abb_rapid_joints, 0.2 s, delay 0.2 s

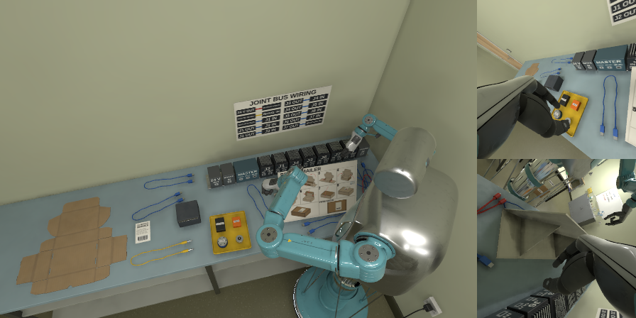R joints -25 47 33 96 93 -85 -112, 278 -473 212, 34 -2 -94, 6 100 0, 16, tips 15 25 125, 15 69 125, 6 44 75. L joints 77 18 -86 106 43 -98 97, 455 38 337, -3 -1 -100, -97 -23 4, 17, tips 15 -25 124, 15 -69 125, 7 -43 74. Torso joints 532. Base. Camera 136 696 1492, 38 -51 -78, -84 -54 -5
T_ROB_R: MoveAbsJ [-25.4,46.6,32.6,95.7,92.7,-85.0,-111.8], vmax, fine, tool0;
T_ROB_R: g_MoveTo 15.8;
T_ROB_R: Set_thumb [15.2,25.3,124.9];
T_ROB_R: Set_index [15.0,68.7,125.5];
T_ROB_R: Set_middle [6.2,43.5,74.6];
T_ROB_L: MoveAbsJ [77.3,18.1,-85.9,105.9,42.7,-98.5,96.7], vmax, fine, tool0;
T_ROB_L: g_MoveTo 16.6;
T_ROB_L: Set_thumb [14.7,-24.6,124.0];
T_ROB_L: Set_index [14.8,-68.9,125.4];
T_ROB_L: Set_middle [6.5,-43.5,74.0];
Set_torso [532.4];
Set_base [0.0,0.0,0.0];

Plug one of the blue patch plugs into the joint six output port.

T_ROB_R: MoveAbsJ [-27.9,40.9,29.6,88.4,89.7,-81.7,-124.3], vmax, fine, tool0;
T_ROB_R: g_MoveTo 15.4;
T_ROB_R: Set_thumb [15.3,25.3,124.9];
T_ROB_R: Set_index [14.8,68.8,125.4];
T_ROB_R: Set_middle [6.9,43.5,74.2];
T_ROB_L: MoveAbsJ [77.2,18.3,-86.5,106.8,41.5,-98.5,97.1], vmax, fine, tool0;
T_ROB_L: g_MoveTo 16.3;
T_ROB_L: Set_thumb [14.7,-24.3,124.2];
T_ROB_L: Set_index [14.7,-68.5,125.4];
T_ROB_L: Set_middle [6.5,-43.7,74.1];
Set_base [0.1,0.0,0.0];
